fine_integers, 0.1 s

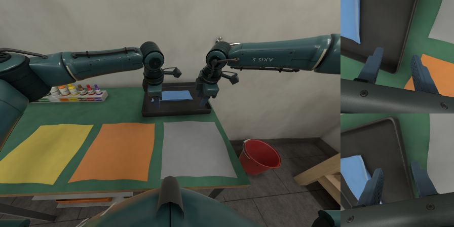R 545 -142 105, 29 2 -96, -95 -6 -29, 45. L 533 57 106, 29 1 -96, -95 -6 -29, 45. Base. Head 0 41. Camera 113 0 400, 75 0 -66, 0 -100 0
54508,-14205,10468,-21195,19940,-2971,4465,53315,5720,10617,-21193,19971,-3035,4495,0,0,0,-4,7222

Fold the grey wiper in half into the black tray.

50717,-15460,9790,-21643,20548,-2220,4615,49871,4456,9896,-21617,20568,-2184,4645,-2,15,0,12,7229
